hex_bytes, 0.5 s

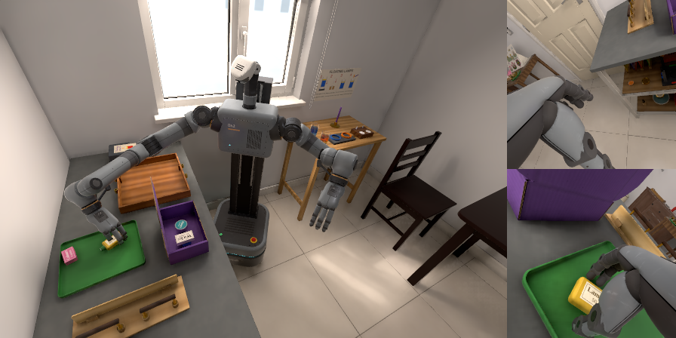R -487 831 559, 0 100 1, 83 0 -56, 59, tips 17 9 124, 27 84 125, 6 85 124, -13 40 66. L 311 659 578, 0 100 0, 47 0 88, 96, tips 17 13 122, 29 -106 123, 6 -107 125, -18 -107 121. Base. Camera 860, 5 62 78, 100 -9 0

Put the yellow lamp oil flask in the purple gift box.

800800800800800800ABE7FF8C08017E974480080073C801800800800800800800800800800000800800800800800800800800800800800800800800800
